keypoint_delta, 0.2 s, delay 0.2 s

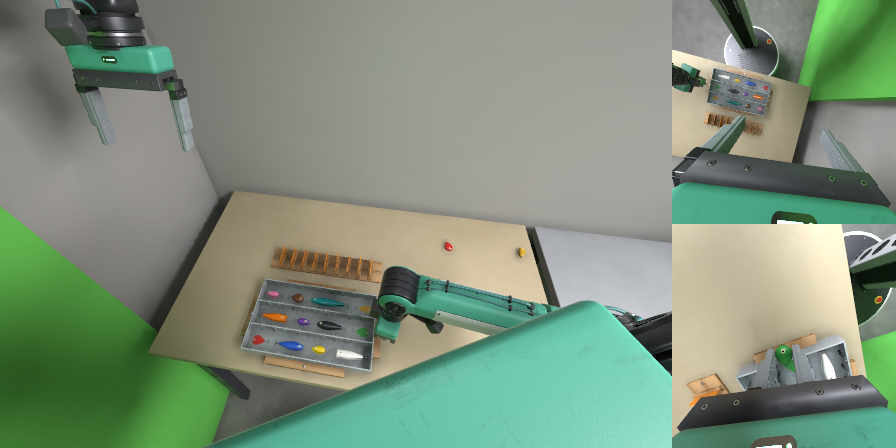R 124 747 275, 1 100 -1, -35 -1 -94, 25. L -281 268 385, -5 96 -27, -100 -3 9, 110. Base. Head -19 50. Camera 1648, 0 77 63, 100 0 0

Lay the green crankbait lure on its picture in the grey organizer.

R450519512490499498508499503 L499500500 B500500500
